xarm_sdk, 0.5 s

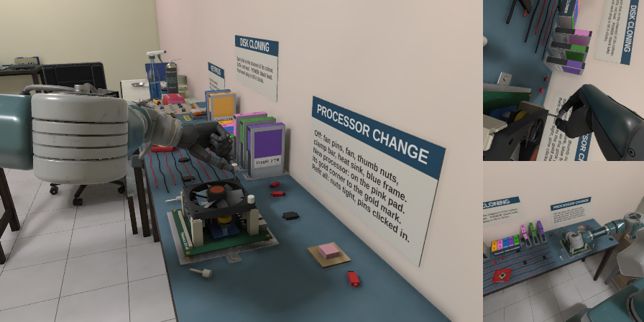R 615 -88 120, 63 -57 -53, 68 73 3, 1, tips 16 34 124, 16 57 126, 7 44 66, -10 42 58, -21 40 53. Base. Camera 371 -772 429, 34 86 -38, 93 -37 -1
arm.set_servo_cartesian([614.5, -88.3, 120.1, 176.5, 57.7, 133.9])
arm.set_gripper_position(9)
arm.move_thumb(15.6, 34.2, 124.1)
arm.move_index(15.9, 56.5, 125.9)
arm.move_middle(6.8, 43.8, 65.8)
arm.move_ring(-9.9, 41.9, 58.4)
arm.move_little(-21.3, 40.5, 53.0)
base.move(0.0, 0.0, 0.0)

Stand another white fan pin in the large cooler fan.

arm.set_servo_cartesian([614.7, -87.9, 117.9, 176.4, 57.7, 133.8])
arm.set_gripper_position(0)
arm.move_thumb(15.6, 35.2, 124.1)
arm.move_index(15.9, 54.5, 125.9)
arm.move_middle(6.8, 44.3, 65.5)
arm.move_ring(-10.0, 41.9, 58.3)
arm.move_little(-20.9, 40.5, 53.1)
